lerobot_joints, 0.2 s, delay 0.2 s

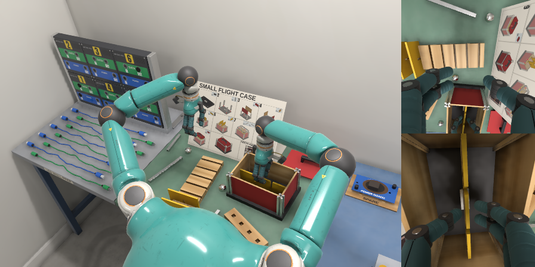R joints 130 38 -93 84 114 -80 -108, 498 10 100, -10 0 -100, -99 4 10, 17, tips 0 -18 145, 12 17 147, -12 17 147. L joints 128 83 -78 97 -69 103 44, 499 290 248, 1 0 -100, 100 0 1, 44, tips 0 31 145, 12 -30 147, -12 -30 147. Torso joints 387. Base. Camera -337 -371 1124, 60 47 -65, 52 -84 -12
{"right_j1.pos": 129.8, "right_j2.pos": 37.9, "right_j3.pos": -93.5, "right_j4.pos": 84.1, "right_j5.pos": 114.1, "right_j6.pos": -80.4, "right_j7.pos": -108.0, "right_grip.pos": 14, "right_thumb_x.pos": 0.0, "right_thumb_y.pos": -17.7, "right_thumb_z.pos": 145.0, "right_index_x.pos": 11.5, "right_index_y.pos": 16.9, "right_index_z.pos": 146.6, "right_middle_x.pos": -11.5, "right_middle_y.pos": 16.6, "right_middle_z.pos": 146.8, "left_j1.pos": 128.2, "left_j2.pos": 83.0, "left_j3.pos": -77.6, "left_j4.pos": 96.7, "left_j5.pos": -69.3, "left_j6.pos": 102.6, "left_j7.pos": 44.3, "left_grip.pos": 35, "left_thumb_x.pos": 0.0, "left_thumb_y.pos": 31.4, "left_thumb_z.pos": 145.3, "left_index_x.pos": 11.5, "left_index_y.pos": -30.2, "left_index_z.pos": 146.5, "left_middle_x.pos": -11.5, "left_middle_y.pos": -30.0, "left_middle_z.pos": 146.7, "t1.pos": 387.5, "forward.pos": 0.0, "left.pos": 0.0, "turn_left.pos": 0.0}

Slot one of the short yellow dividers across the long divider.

{"right_j1.pos": 135.1, "right_j2.pos": 37.3, "right_j3.pos": -91.5, "right_j4.pos": 84.6, "right_j5.pos": 118.2, "right_j6.pos": -83.9, "right_j7.pos": -105.8, "right_grip.pos": 14, "right_thumb_x.pos": 0.0, "right_thumb_y.pos": -18.4, "right_thumb_z.pos": 145.0, "right_index_x.pos": 11.5, "right_index_y.pos": 17.5, "right_index_z.pos": 146.6, "right_middle_x.pos": -11.5, "right_middle_y.pos": 17.2, "right_middle_z.pos": 146.8, "left_j1.pos": 128.1, "left_j2.pos": 82.7, "left_j3.pos": -77.7, "left_j4.pos": 96.1, "left_j5.pos": -69.0, "left_j6.pos": 103.1, "left_j7.pos": 44.2, "left_grip.pos": 35, "left_thumb_x.pos": 0.0, "left_thumb_y.pos": 31.5, "left_thumb_z.pos": 145.3, "left_index_x.pos": 11.5, "left_index_y.pos": -30.3, "left_index_z.pos": 146.4, "left_middle_x.pos": -11.5, "left_middle_y.pos": -30.2, "left_middle_z.pos": 146.6, "t1.pos": 387.6, "forward.pos": 0.0, "left.pos": 0.0, "turn_left.pos": 0.0}
